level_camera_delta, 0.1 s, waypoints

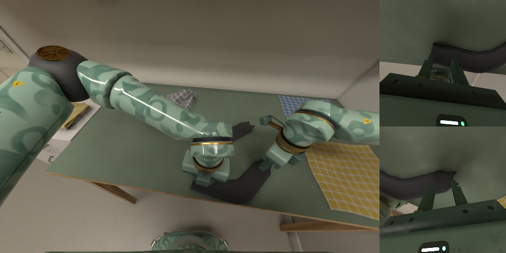R 262 410 181, 0 100 -1, 77 1 63, 39. L 41 408 130, 0 100 -1, 97 0 -24, 40. Base. Head 0 50. Camera 1253, 0 77 64, 100 0 0

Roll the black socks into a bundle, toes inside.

R500523500500500500500 L502524499500500500500 B500500500 E501499
